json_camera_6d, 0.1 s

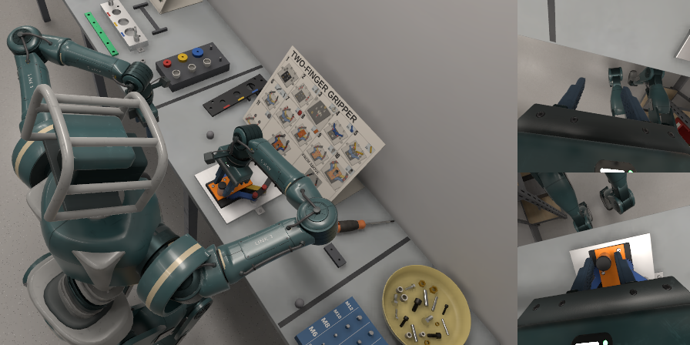R -104 40 1297, -37 62 69, -55 -74 38, 38. L -335 -134 1331, -13 53 84, 55 74 -38, 65. Base. Camera 1995, 13 -53 -84
{"right": {"position": [-0.104, 0.040, 1.297], "rotation": [-0.746, 0.243, -0.620, -0.554, -0.742, 0.377], "gripper": 0.038}, "left": {"position": [-0.335, -0.134, 1.331], "rotation": [0.823, -0.417, 0.387, 0.554, 0.739, -0.382], "gripper": 0.065}, "base": [0.000, 0.000, 0.000]}

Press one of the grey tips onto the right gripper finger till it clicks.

{"right": {"position": [-0.102, 0.030, 1.281], "rotation": [-0.747, 0.243, -0.619, -0.554, -0.742, 0.377], "gripper": 0.038}, "left": {"position": [-0.335, -0.134, 1.331], "rotation": [0.822, -0.417, 0.387, 0.554, 0.739, -0.382], "gripper": 0.065}, "base": [0.000, 0.000, 0.000]}
